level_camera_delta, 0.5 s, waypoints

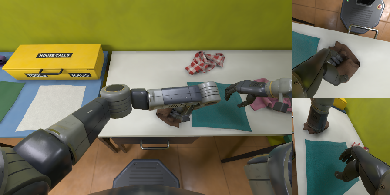R 393 516 302, 0 100 0, -71 0 70, 40, tips 15 19 125, 21 75 125, 4 74 125, -13 75 122, -28 77 109. L 114 581 298, -63 58 52, -44 -82 37, 47, tips 15 -16 125, 21 -78 126, 4 -77 125, -12 -78 122, -29 -79 110. Base. Head 0 58. Camera 1405, 0 85 53, 100 0 0

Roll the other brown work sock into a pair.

R500500500500500500499t500500500i500500500m500501500r500500500l500500500 L498494501500500500508t500503500i500498499m501492500r500497500l501497499 B500501500 E500500
